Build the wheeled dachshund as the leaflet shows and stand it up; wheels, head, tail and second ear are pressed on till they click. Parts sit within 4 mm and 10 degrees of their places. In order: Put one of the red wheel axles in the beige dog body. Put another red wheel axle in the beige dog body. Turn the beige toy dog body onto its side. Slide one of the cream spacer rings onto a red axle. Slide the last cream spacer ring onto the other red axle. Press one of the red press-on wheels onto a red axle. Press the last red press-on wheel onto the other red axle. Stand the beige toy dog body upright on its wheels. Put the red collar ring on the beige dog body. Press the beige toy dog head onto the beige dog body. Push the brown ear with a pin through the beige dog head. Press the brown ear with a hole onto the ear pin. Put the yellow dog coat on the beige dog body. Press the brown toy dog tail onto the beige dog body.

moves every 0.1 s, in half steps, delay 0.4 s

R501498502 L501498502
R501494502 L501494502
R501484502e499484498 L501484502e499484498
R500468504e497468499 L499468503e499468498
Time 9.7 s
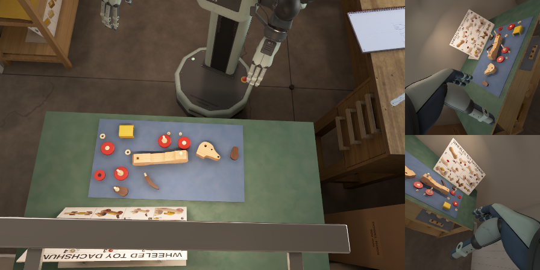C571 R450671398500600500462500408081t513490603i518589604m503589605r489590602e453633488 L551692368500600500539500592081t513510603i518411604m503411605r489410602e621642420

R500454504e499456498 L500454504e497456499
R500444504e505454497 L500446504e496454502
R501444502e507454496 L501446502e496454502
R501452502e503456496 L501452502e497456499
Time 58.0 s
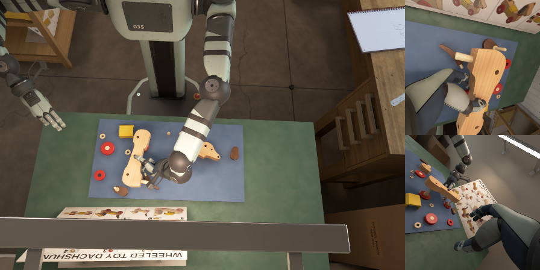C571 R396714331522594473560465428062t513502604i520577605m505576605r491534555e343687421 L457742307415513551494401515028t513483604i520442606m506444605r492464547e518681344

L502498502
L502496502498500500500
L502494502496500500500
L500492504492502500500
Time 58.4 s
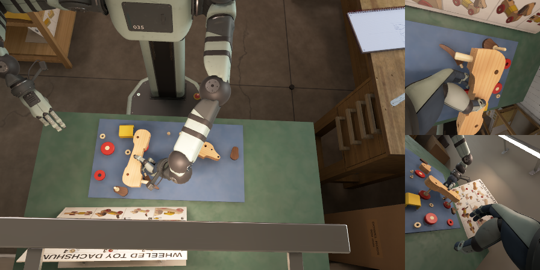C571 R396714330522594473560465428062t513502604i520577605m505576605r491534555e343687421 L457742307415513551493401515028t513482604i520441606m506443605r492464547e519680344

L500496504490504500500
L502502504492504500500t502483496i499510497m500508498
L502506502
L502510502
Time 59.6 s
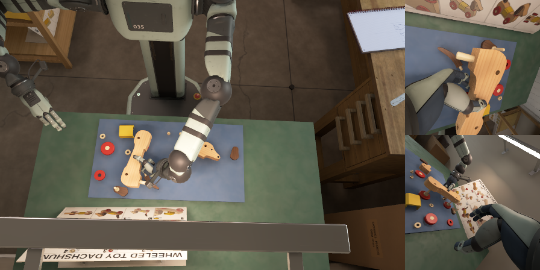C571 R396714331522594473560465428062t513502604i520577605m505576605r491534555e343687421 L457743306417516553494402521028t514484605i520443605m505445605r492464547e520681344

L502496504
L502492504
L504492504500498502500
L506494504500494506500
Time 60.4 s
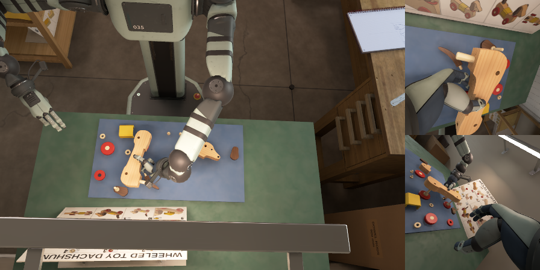C571 R396714330522594473560465428062t513502604i520577605m505576605r491534555e343687421 L457742306416516552494402520028t512483604i520442605m506443605r492464547e521680344

L500510502
L502510502
L502512504
L502512502
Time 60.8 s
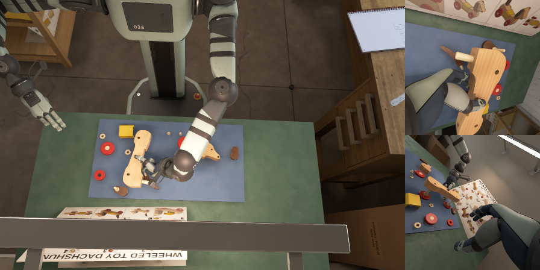C571 R396714330522594473560465428062t513502604i520577605m505576605r491534555e343687421 L458743306414514550496402520028t513483604i520441605m506443605r492464547e524682344

L502496502
L502494504
Lt495481495i499509498m500503498
hold
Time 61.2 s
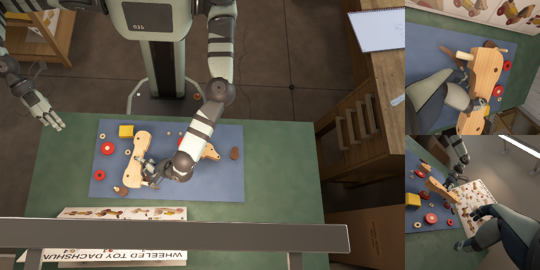C571 R396714330522594473560465428062t513502604i520577605m505576605r491534555e343687421 L458745306415513550496402519028t516483605i520441605m505444605r492464547e522683344

hold
hold
hold
L502504502
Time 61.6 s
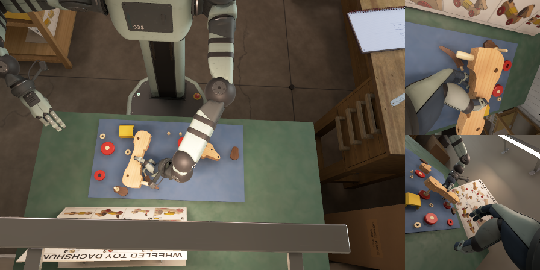C571 R396714330522594473560465428062t513502604i520577605m505576605r491534555e343687421 L458745306415514550496402519028t516483605i520441605m505444605r492464547e523683344

L502510502
L502512502t494482496m500505498
L502498504500500500500
hold
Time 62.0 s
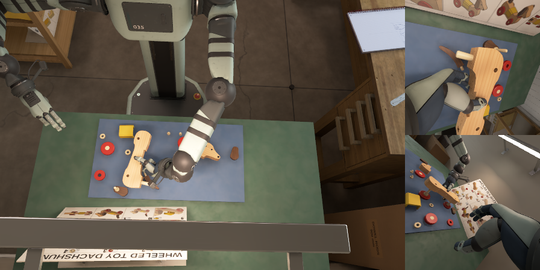C571 R396714330522594473560465428062t513502604i520577605m505576605r491534555e343687421 L458745306414514550496402519028t515483604i520441606m506443605r492464547e523683344

hold
hold
hold
hold
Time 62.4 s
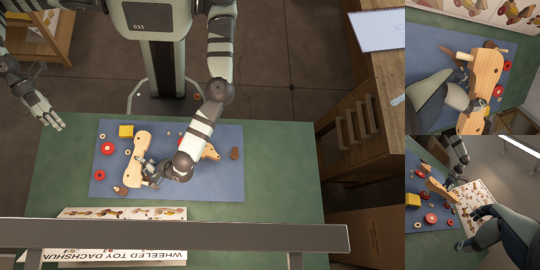C571 R396714330522594473560465428062t513502604i520577605m505576605r491534555e343687421 L458745306414513550496402519028t514484605i519442606m506444604r492464547e522683344

L502492504496500500500
L502484504
L502480504
L502482504
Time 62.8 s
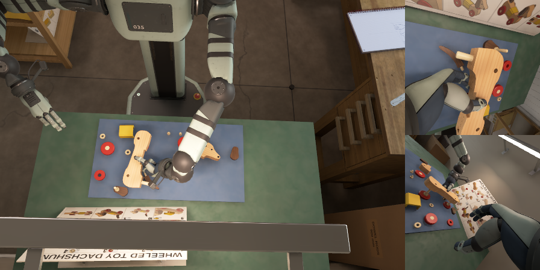C571 R396714330522594473560465428062t513502604i520577605m505576605r491534555e343687421 L458745306414513550496402519028t514483605i519441606m506444604r492464547e522683344

L502488502
hold
Lt501483496
hold
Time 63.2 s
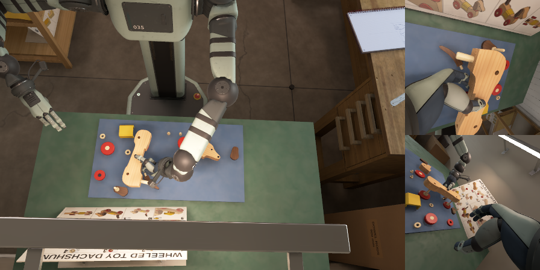C571 R396714330522594473560465428062t513502604i520577605m505576605r491534555e343687421 L458742307414514550496402520028t511482604i520441606m506442605r492464547e524682344

hold
L502496504
Lt502483496m499507498
hold
L500496504506500494500
L498492504518502488500t503483496
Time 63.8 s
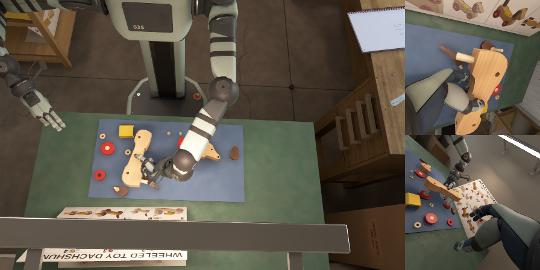C571 R396714330522594473560465428062t513502604i520577605m505576605r491534555e343687421 L458741306414514550496402520028t510482604i520441606m506442605r492464547e525681344

L496488502522504484500
L496492500514502488500t505483496
L500502504
L506510504e502506500
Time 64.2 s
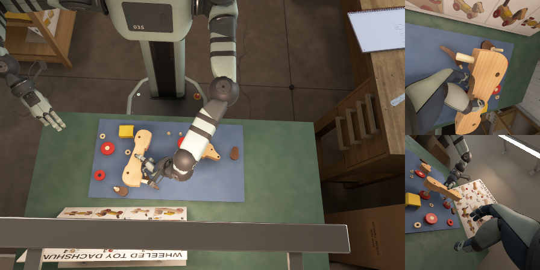C571 R396714330522594473560466428062t513502604i520577605m505576605r491534555e343687421 L458741306415514550494402518028t510482604i520441606m505442605r492464547e523681344

L506510504
L504510504
L500510504496500502500
L500510502490500504500
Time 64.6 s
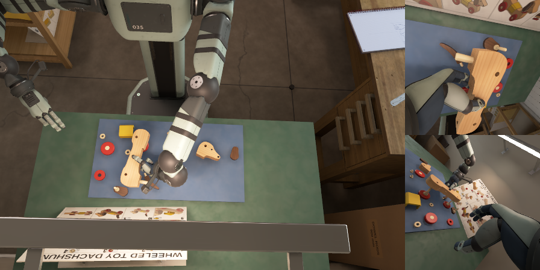C571 R395714330522594473560465428062t513502604i520577605m505576605r491534555e343687421 L456741306417516553486401508028t511482604i520441606m505442605r492464547e510678344

L502510502488500504500
L504510504
L504510504
L502496504
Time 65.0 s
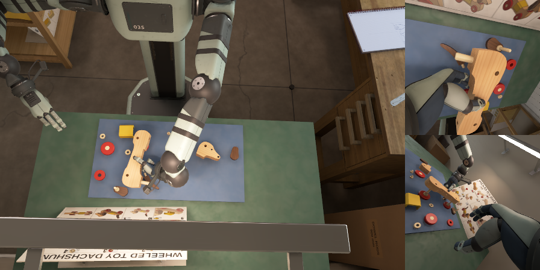C571 R396714330522594473560466428062t513502604i520577605m505576605r491534555e343687421 L457744306416515553487401509028t512482604i520441606m505442605r492464547e511679344

hold
hold
hold
hold
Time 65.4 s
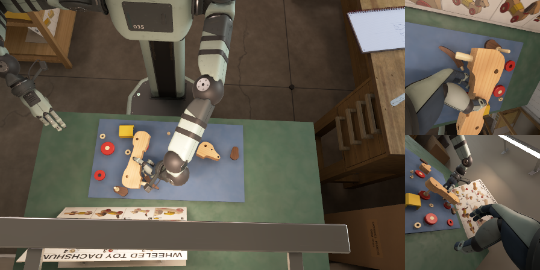C571 R396714331522594473560465428062t513502604i520577605m505576605r491534555e343687421 L457745306416516552490401514028t514483605i520442605m505444605r492464547e514681344

hold
hold
L502498504t499482495
L502502504498500500500
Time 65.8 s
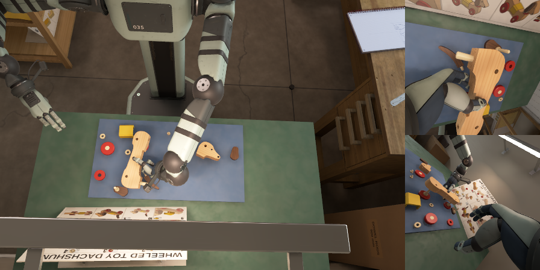C571 R396714330522594473560466428062t513502604i520577605m505576605r491534555e343687421 L457745306416517552489402514028t514483605i520441606m505443605r492464547e514680344

L504508506
L504512506
L502498504
L502494504t498481496m500504499
hold
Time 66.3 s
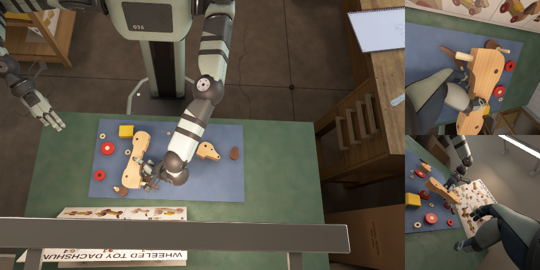C571 R396714330522594473560465428062t513502604i520577605m505576605r491534555e343687421 L457745306416517552489402514028t514482604i520441606m505443605r492464547e514680344

hold
L502498504
hold
hold
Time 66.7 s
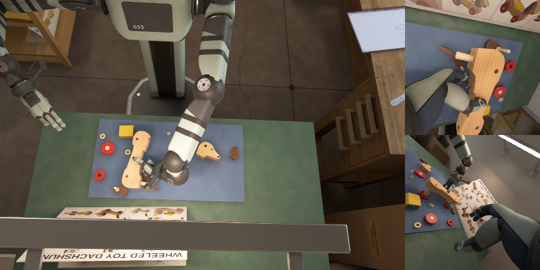C571 R396714330522594473560465428062t513502604i520577605m505576605r491534555e343687421 L457745306416517552489402514028t514483604i520441606m505444605r492464547e514680344

L502492504
L502484506500500500500
L502476506
L502476506
L502482504500500500500i499511497m500508497
hold
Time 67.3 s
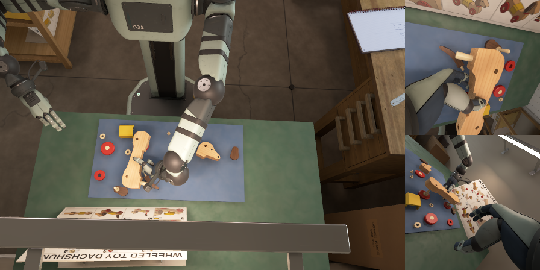C571 R396714330522594473560465428062t513502604i520577605m505576605r491534555e343687421 L457745306416517552489402514028t514482604i520441606m505443605r492464547e514680344

hold
Lt504483496
hold
L502502506504504500500
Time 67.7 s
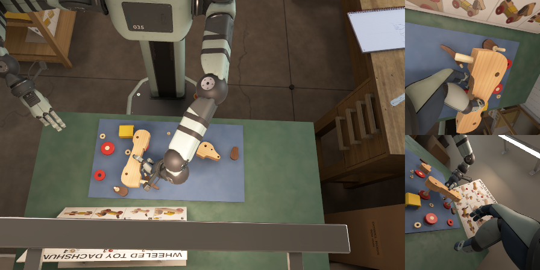C571 R396714330522594473560465428062t513502604i520577605m505576605r491534555e343687421 L457741306416517552489402514028t510481604i520441606m505441606r492464547e516678344

L502504506506506498500
L500504506504506498500
L500506504
L502508504
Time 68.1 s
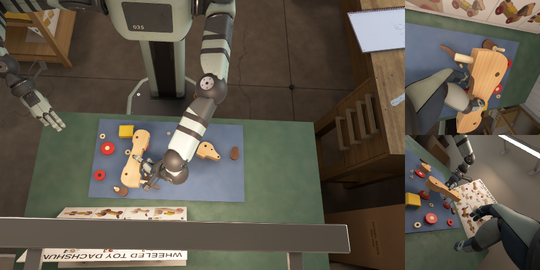C571 R396714330522594473560465428062t513502604i520577605m505576605r491534555e343687421 L457741306416517552488402514027t511482604i520441605m506442605r492464547e516678344

L504510504
L504510504t505483496
L502496504
L502494504i498507498m500505498
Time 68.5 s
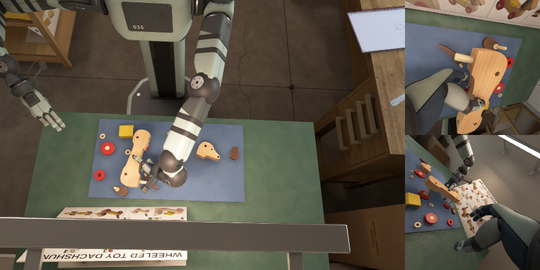C571 R396714330522594473560465428062t513502604i520577605m505576605r491534555e343687421 L456742306418516555488401511027t511482604i520441605m506442605r492464547e511678344

Lt504480495
hold
hold
hold
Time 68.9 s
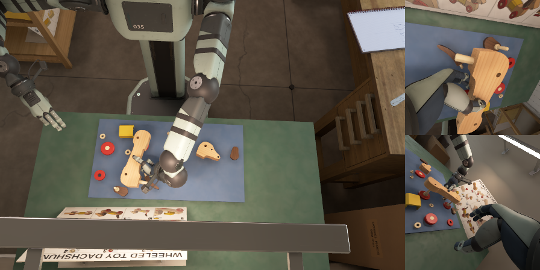C571 R396714331522594473560465428062t513502604i520577605m505576605r491534555e343687421 L456743306418516555488401511027t512484605i520443605m506444605r492464547e510679344

hold
hold
L504496506
L504494508502502504500
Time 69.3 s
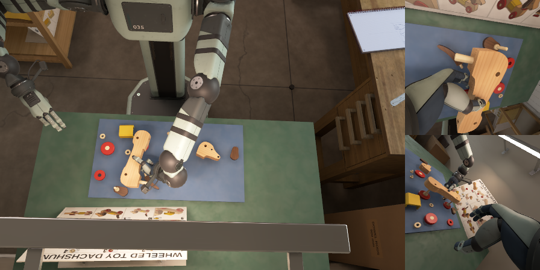C571 R396714330522594473560465428062t513502604i520577605m505576605r491534555e343687421 L456743306418516555488401511027t512482604i519442605m506442605r492464547e510679344

L504496510502504508500
L504502510
L504506508
L502510506
L502498504t504483496i499510498m499508498
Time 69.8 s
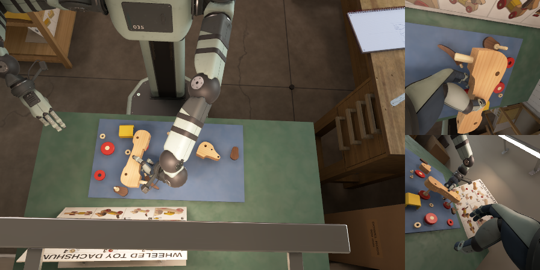C571 R396714330522594473560465428062t513502604i520577605m505576605r491534555e343687421 L457742307418515556489401511027t513482604i519441605m506442605r492464547e511679344

hold
L502496504
hold
hold
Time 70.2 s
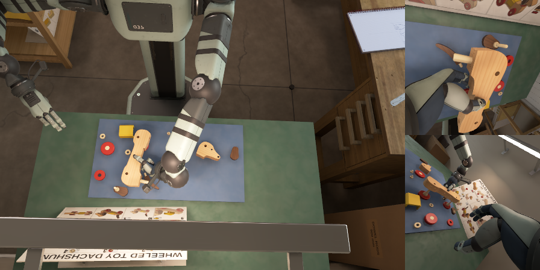C571 R396714330522594473560465428062t513502604i520577605m505576605r491534555e343687421 L457743307419512557492401510027t513482604i519442605m506442605r492464547e511680344

hold
hold
L502496504
L502492504
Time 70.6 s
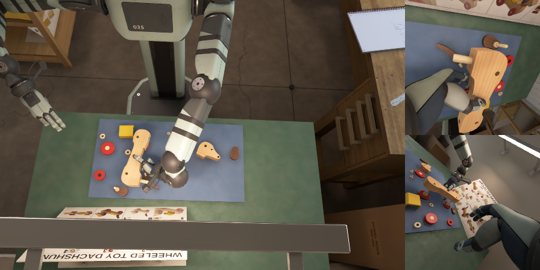C571 R396714330522594473560466428062t513502604i520577605m505576605r491534555e343687421 L457743307419513557492401510027t513482604i519442605m506442605r492464547e512680344

L500492506500502502500
L498494506500504502500
L496500508
L498504506500502500500
L500508506
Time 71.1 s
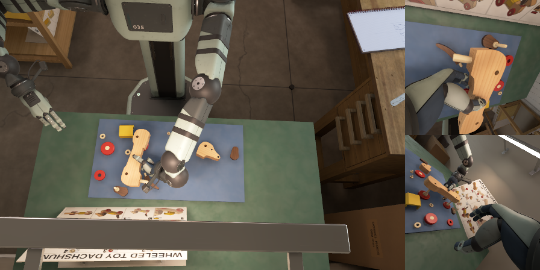C571 R396714330522594473560465428062t513502604i520577605m505576605r491534555e343687421 L457742307419513557492401510027t514482604i519442605m506442605r492464547e512679344

L502496504500500500500
Lt501481495i500507498m499505498
L502496504
hold
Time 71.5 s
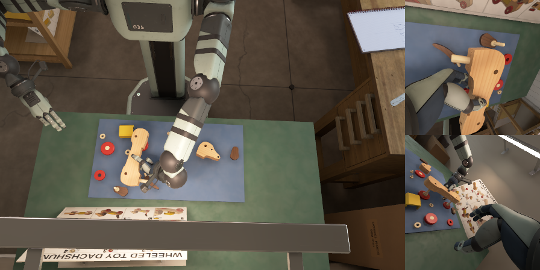C571 R396714330522594473560465428062t513502604i520577605m505576605r491534555e343687421 L456743308420512559493401511027t514483605i519442605m506443605r492464547e511680344

hold
hold
L502492504
L504488504
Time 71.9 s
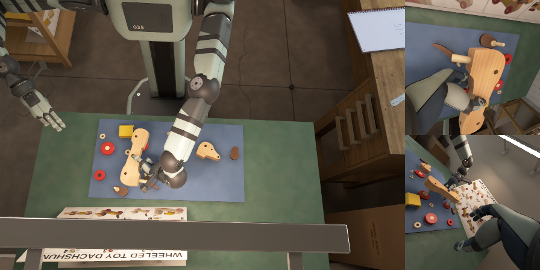C571 R396714330522594473560466428062t513502604i520577605m505576605r491534555e343687421 L456742308420512559493401510027t514482604i519441605m505443605r492464547e511679344

L508486500500502500500t500483496i499510497m500508497
L510490500500506500500
L508494500
hold
hold
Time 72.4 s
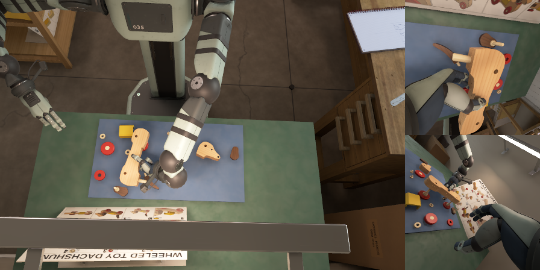C571 R396714330522594473560465428062t513502604i520577605m505576605r491534555e343687421 L456741308420512559493401510027t514481604i520441605m505442605r492464547e511679344

hold
L502498506498498502500
L502500506496496504500
L504504506
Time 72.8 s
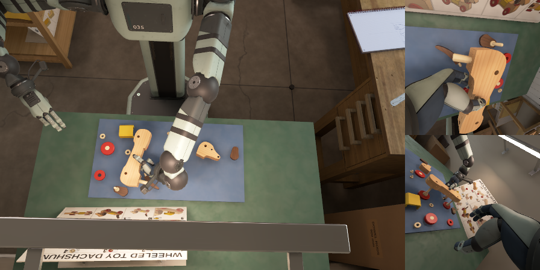C571 R396714330522594473560465428062t513502604i520577605m505576605r491534555e343687421 L457740307421512561493401511027t513482604i519441605m505442605r492464547e510678344

L504508506
L502508504
L500508504
L502510504
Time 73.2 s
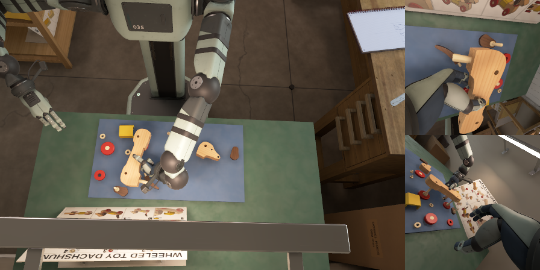C571 R396714330522594473560465428062t513502604i520577605m505576605r491534555e343687421 L457741307421512560494401512027t513482604i519441605m505442605r492464547e511678344

L502510504
L502508504
L502508504
L502510504
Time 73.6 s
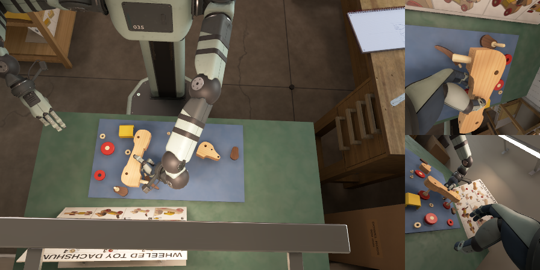C571 R396714330522594473560465428062t513502604i520577605m505576605r491534555e343687421 L457743307420512559494401512027t513482604i519441605m505442605r492464547e511680344

L502510504
L502510504
L504508504
L504506506
